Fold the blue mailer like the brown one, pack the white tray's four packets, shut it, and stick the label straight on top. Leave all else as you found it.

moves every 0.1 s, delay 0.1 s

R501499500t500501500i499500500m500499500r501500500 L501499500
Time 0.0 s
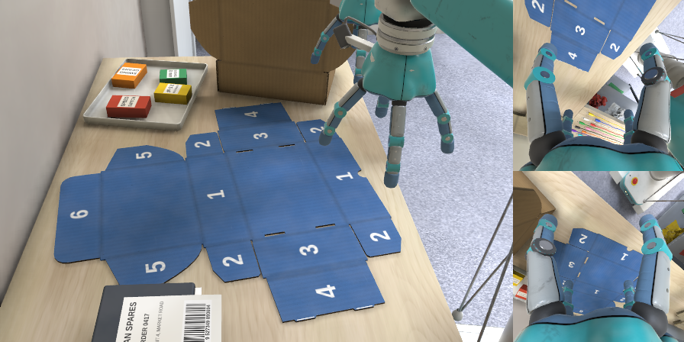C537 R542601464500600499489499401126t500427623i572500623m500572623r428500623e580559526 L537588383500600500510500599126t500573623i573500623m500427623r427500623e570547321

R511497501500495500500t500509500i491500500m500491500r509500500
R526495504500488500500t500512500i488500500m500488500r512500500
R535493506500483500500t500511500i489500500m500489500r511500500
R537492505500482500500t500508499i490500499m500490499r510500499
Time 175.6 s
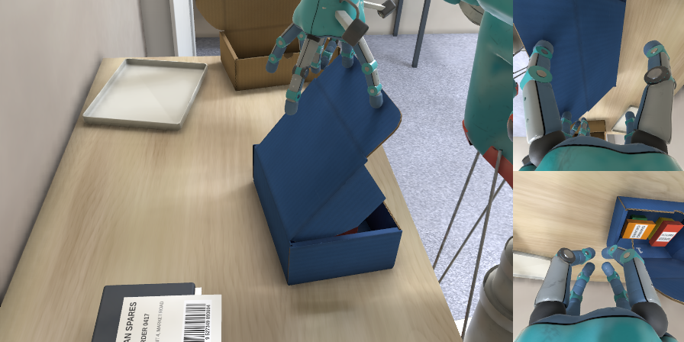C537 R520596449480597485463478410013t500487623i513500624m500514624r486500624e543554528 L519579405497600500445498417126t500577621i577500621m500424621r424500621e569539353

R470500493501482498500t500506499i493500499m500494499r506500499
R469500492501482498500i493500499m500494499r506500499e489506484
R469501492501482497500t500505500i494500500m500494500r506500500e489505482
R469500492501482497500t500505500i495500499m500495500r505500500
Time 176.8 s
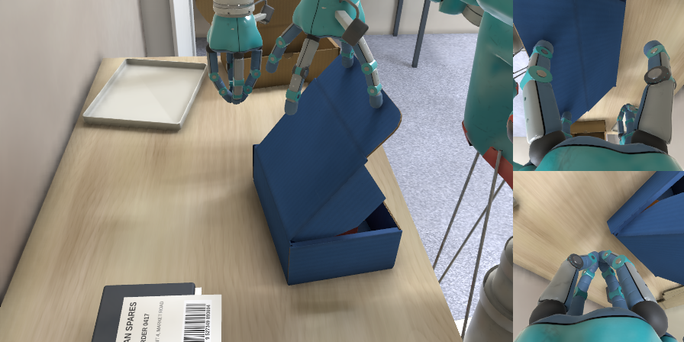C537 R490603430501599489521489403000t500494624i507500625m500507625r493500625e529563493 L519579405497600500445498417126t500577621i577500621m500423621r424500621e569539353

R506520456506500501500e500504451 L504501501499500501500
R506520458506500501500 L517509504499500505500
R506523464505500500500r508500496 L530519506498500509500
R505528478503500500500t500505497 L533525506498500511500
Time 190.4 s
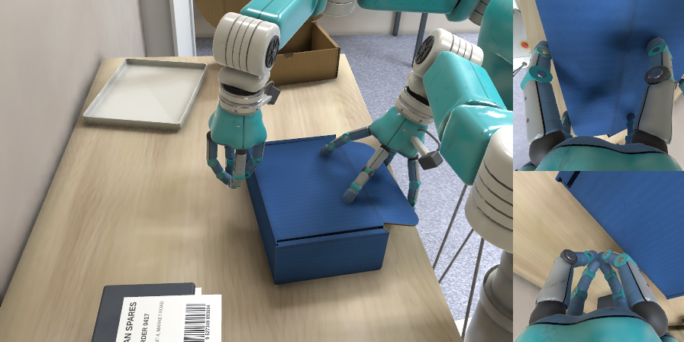C537 R490619408480598497519501402007t500490622i506500622m500510622r495500623e529566476 L540626410459591491451470418126t500580620i576500621m500425622r420500619e559574343

R505499501498501509500 L503495498502503497500
R503504501499500505500 L506491498502503494500
R503505500499500503500 L507488499503501489500
R502504501500500502500 L503486500503500485500t500499500i501500499m500498499r500500499
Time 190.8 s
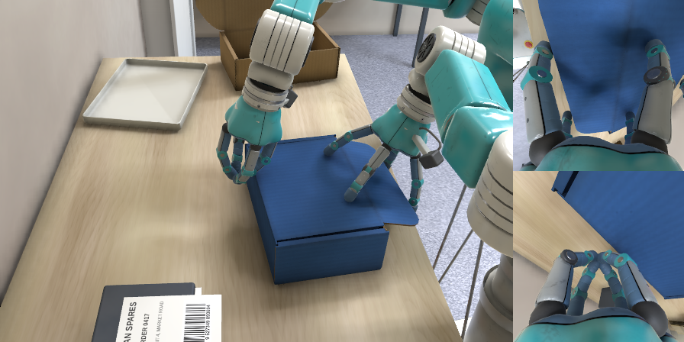C537 R491621408470595494519500402007t500490622i506500622m500510622r495500623e529566480 L542623409467594495446477419126t500577621i576500621m500425622r424500621e560573340

R501501500500500501500 L498487499503500484500r499500499
Ri496500498 L496491499502501489500
R501500500 Lr499500500
L500498501500500499500
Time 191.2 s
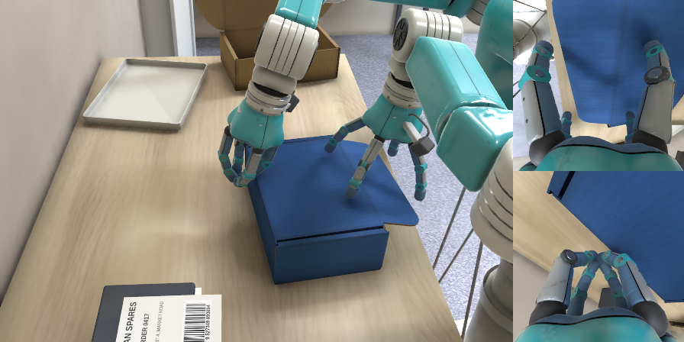C537 R491621408469595495519500402007t500489622i505500622m500510622r495500623e529566480 L541620409483598498443488419126t500576621i577500621m500424621r424500621e560573339

hold
Rm500496499 L501499500
R501498500t500502500 L501499500
R501499500t500502499m500496498 L496499499500500499500
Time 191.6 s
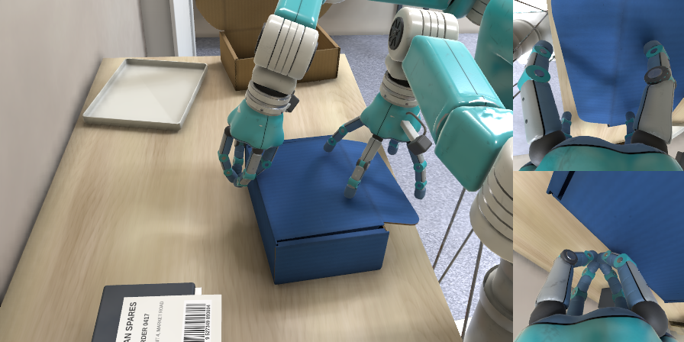C537 R491621408470595495519500402007t500490622i505500622m500510622r495500623e529566480 L541620409483599498443489419126t500576621i577500621m500424621r423500621e560574339

R501500501m500496498 L487499497500499498500
R501500501500501500500t500502499 L486499497500499498500
L493499498
hold
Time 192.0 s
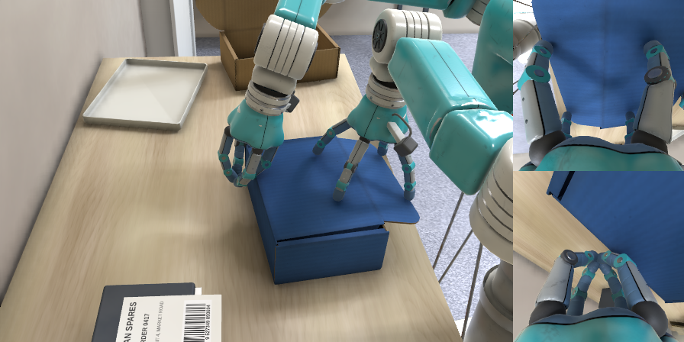C537 R491621408470595495518500402006t500490622i505500622m500510622r494500623e529566480 L537620408486599498444490418126t500576621i577500621m500423621r423500621e560574339

hold
Rt500503499
Li500500501
hold
Rt500502499
hold
Rm500496498 Li499500500
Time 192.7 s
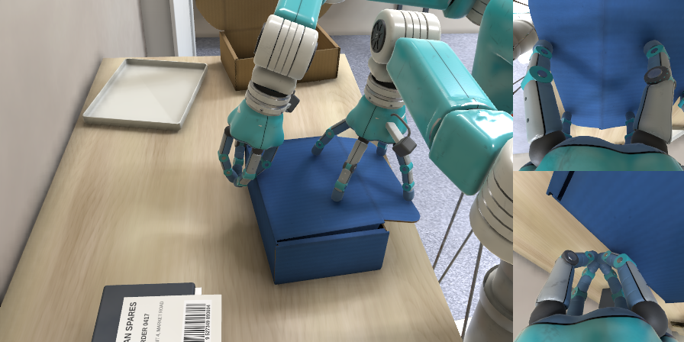C537 R491621408470595495518500402006t500490622i505500622m500510622r494500623e529566480 L537620408486599498444490418126t500577621i577500621m500423621r423500621e560574339

hold
Li499500500
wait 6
Li499500500
Rm500495498
hold
hold
hold
Rr505500498
hold
hold
hold
R501501500 L501503501499500506500
R501502500 L501507501498500512500
L501508501497500515500
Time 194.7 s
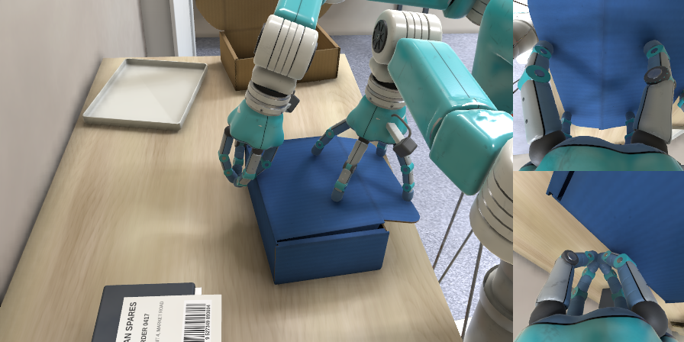C537 R491621408470595495518500402006t500490622i505500622m500509622r494500623e529566480 L537621408480598497444486418126t500577621i577500621m500423621r423500621e560574339

L501507500497500516500i499500501
L501507500497500516500
L500508500497500517500
L500509500497500517500
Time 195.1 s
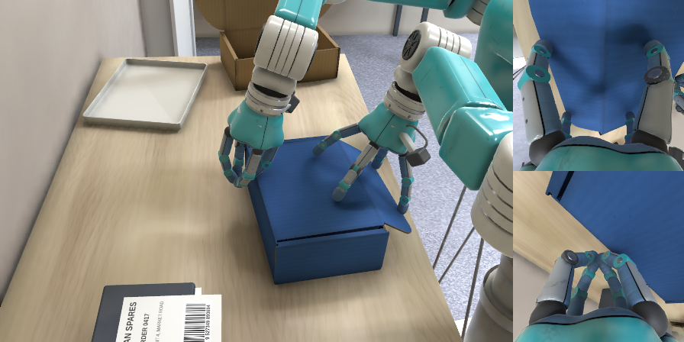C537 R491621408470595495518500402006t500490622i504500622m500509622r494500623e529566480 L536624408458590492450469419126t500577621i578500620m500423621r423500621e560573341

L500509500498500517500i497500502
L501508500498500517500m500501501
L501506500498500516500i495500503
L500503500498500510500i494500503
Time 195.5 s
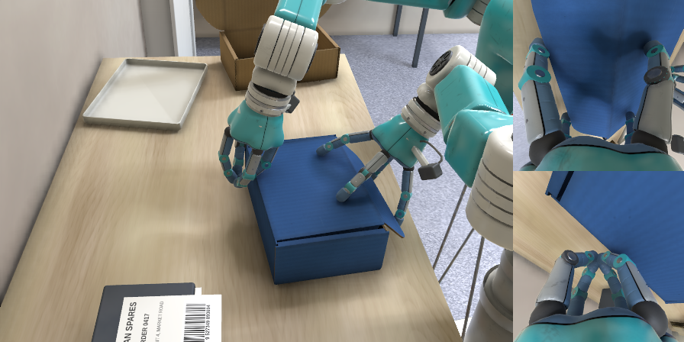C537 R491622408470595495518500402006t500490622i504500622m500509623r494500623e529566480 L536627408437577489459455421126t500577621i580500620m500422620r423500621e559574345

Ri498500499 Li494500503m500502501
Rr504500497 Li494500503m500502501
Li494500503
R500502500500500499500 L498497499m500502501
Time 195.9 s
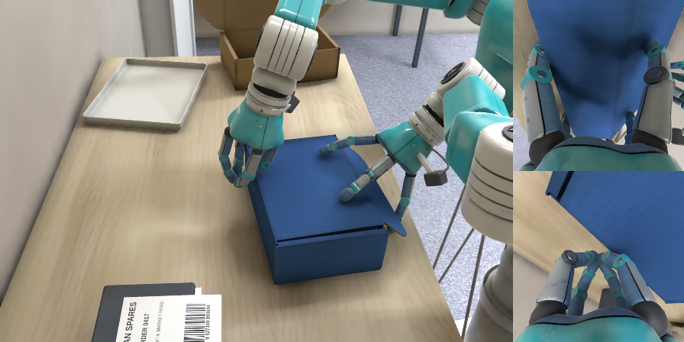C537 R491622408470595495518500402006t500490622i504500622m500509623r494500623e529566480 L536628408433573488461452422126t500577621i578500621m500423621r423500621e559574346

R500503500501500493500 L495490499i494500502
R499504500503500486500 L491483498500500500500i494500502
R500504500503500486500 L487478497501500495500i493500502m500502501
R502503499502500488500 L485474497502500489500
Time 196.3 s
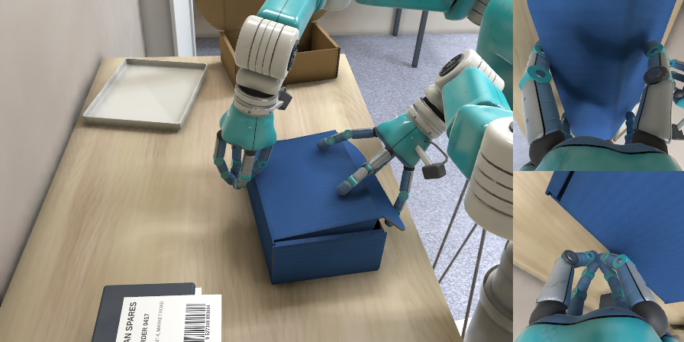C537 R491623408485599498517500402006t500490622i503500622m500509623r493500623e529569476 L534623408436576488459453421126t500576621i577500621m500423621r423500621e559571343

R502502499501500489500 L484472497502499486500m500503501e503484489
R502502499501500490500 L484473497503500486500
R503501500501499494500 L482480497503500488500i496500502
L479488496502500490500i497500502
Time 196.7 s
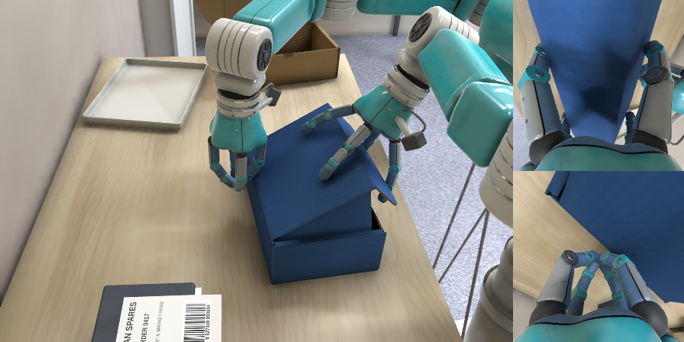C537 R491623408498600499518500402006t500490622i503500622m500510623r493500623e530571471 L528613407452587492452466420126t500576621i575500621m500424621r423500621e561566340

L475495496501500494500
Ri500500499m500496498 L474499495501500497500i497500502
L483500496i497500502
R502500499
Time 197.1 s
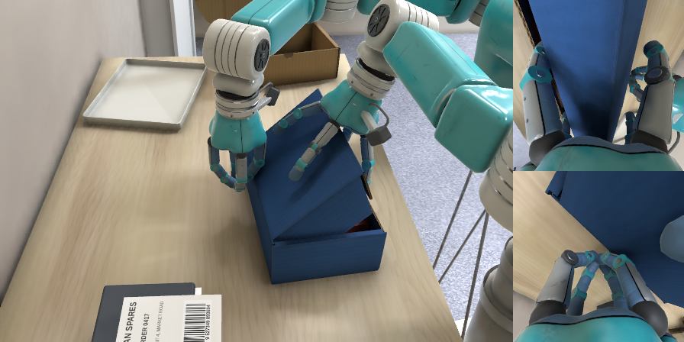C537 R491623408499600499518500402006t500490622i504500622m500510623r494500623e530571471 L519612405458591493449470419126t500576621i576500621m500424621r423500621e561567340

Rr504500498 L499499500500500500500
Li497500501
Lm500501500
Li498500501
hold
Lm500500501
Li498500501
Lm500500501
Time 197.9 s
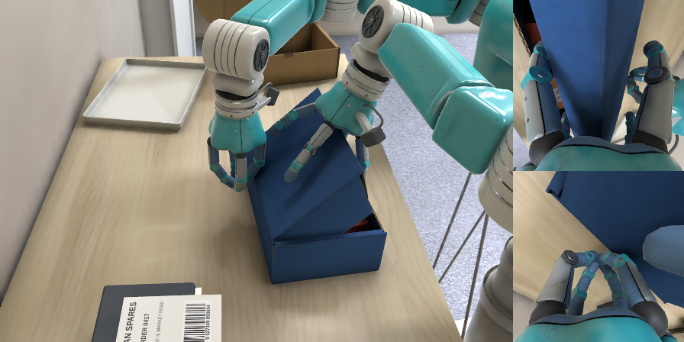C537 R491623408499600499518500402006t500490622i504500622m500510623r494500623e530571470 L518612405458591493449470419126t500577621i576500621m500423621r423500621e561567340

hold
Lm500501500
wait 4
Li498500500
hold
hold
hold
Li500500501
hold
hold
hold
Rr505500498
hold
Lm500501501
hold
Li497500501
hold
Lm500502501
Li498500500
Li499500500
hold
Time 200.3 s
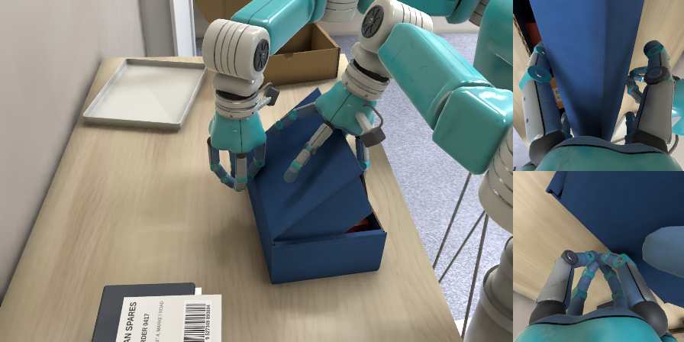C537 R491623408499600499518500402006t500490622i504500622m500510623r494500623e530571470 L518612405458591493449470419126t500576621i575500621m500423621r423500621e561567340

L506495501t500498501i501500500m500504502r502500501
L518489502499501501500t500494502i494500502m500511504r509500503
L527483503499501502500t500488504i484500505m500521506r519500506
L529479503t500482505i473500506m500531506r528500506
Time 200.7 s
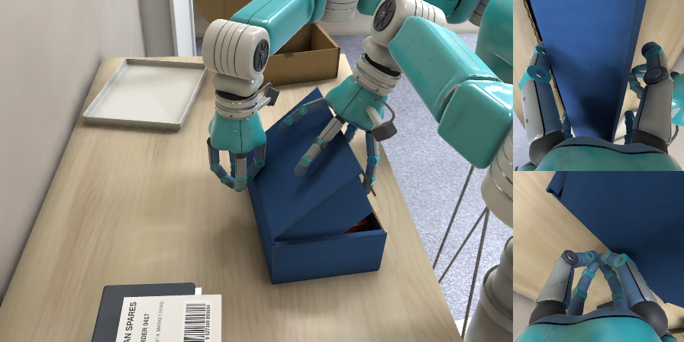C537 R491623408499600499518500402006t500490622i505500622m500510623r494500623e530571470 L526608406456590493449469420120t500568624i567500624m500434625r434500625e561565339

R502500500 L523482503t500485504i476500505m500527504r525500504
L512491502t500506499i509500498m500490497r493500498
Lt500509498i518500496m500482496r489500497
Lt500510497i521500494m500480494r487500496
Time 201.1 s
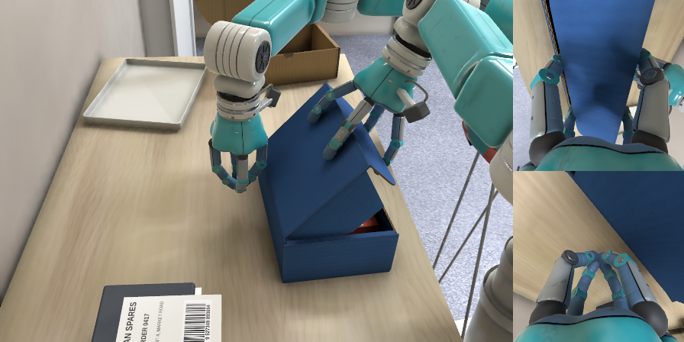C537 R491624408499600499518500402006t500490622i506500622m500510623r494500623e530571471 L531604407456590492449468420122t500569624i566500625m500434625r433500625e562562339

Lt500504498i508500497m500487495r493500498
Rm500495498 Lt500500499i501500500r499500500
Lt500498500i498500501
Li498500501m500501500r502500501
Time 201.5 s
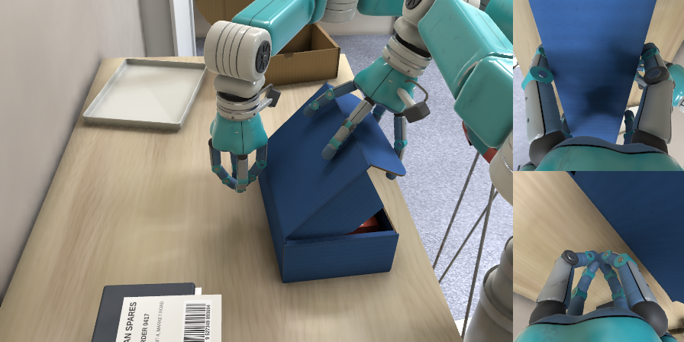C537 R491624408498600499518500402006t500490622i506500622m500509623r494500623e530571471 L531604407457590492449469420126t500572623i573500623m500424621r428500623e562562339

Lm500504501r502500500
Li498500501m500506503
Lm500505503
Lm500505503
hold
Lm500504501
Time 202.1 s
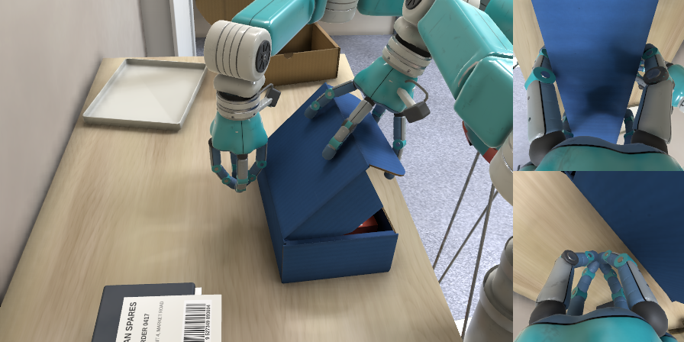C537 R491624408498600499518500402006t500490622i506500622m500509623r494500623e530571471 L531604407457590492449469420126t500572623i572500624m500427623r429500623e562562339

hold
Lm500503500
hold
Rm500495498 Lm500501500
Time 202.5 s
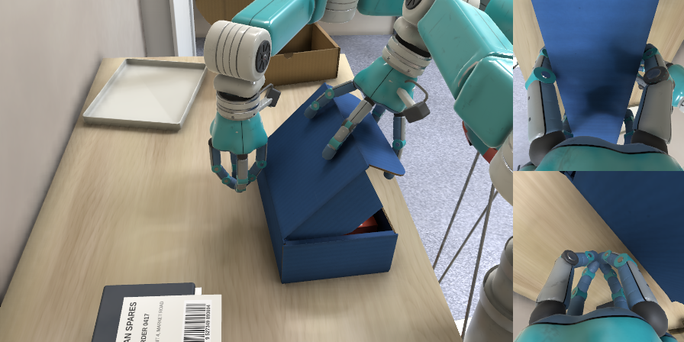C537 R491624408498600499518500402006t500490622i506500622m500509623r494500623e530571471 L531604407457590492449469420126t500572623i571500624m500430623r429500623e562562339

hold
Lm500499500
hold
Lm500499500
Lm500499500
hold
Rm500494497
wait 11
Lm500501500
hold
hold
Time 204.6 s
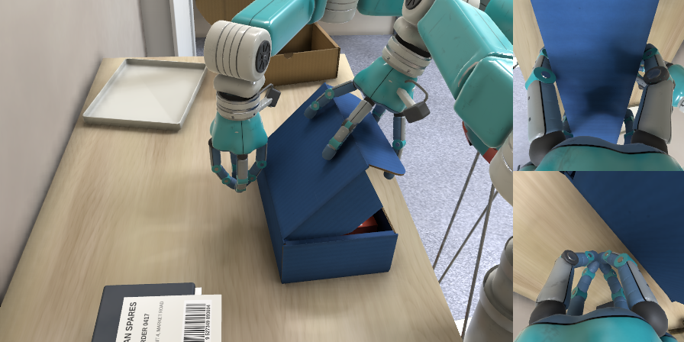C537 R491624408498600499518500402006t500490622i506500622m500509623r494500623e530571471 L531604407457590492449469420126t500572623i571500624m500429623r429500623e562562339

hold
hold
hold
hold
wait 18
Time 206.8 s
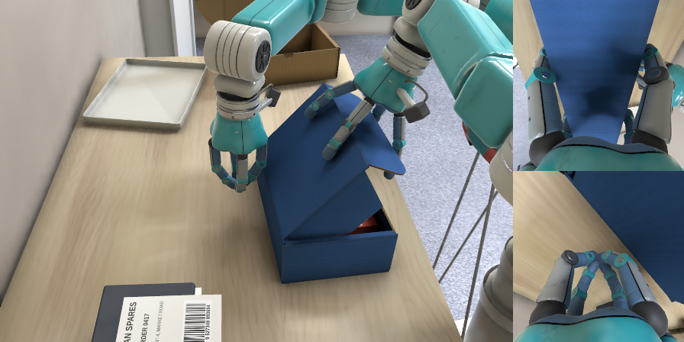C537 R491624408498600499518500402006t500490622i506500622m500509623r494500623e530571471 L531604407457590492449469420126t500572623i571500624m500429623r429500623e562562339

hold
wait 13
R504498501 L511487500500502505500
R508498502 L519475499499503509500t500495500i497500499m500505500r504500500
R510497502 L515469500499502504500t500487500i489500499m500512500r512500500
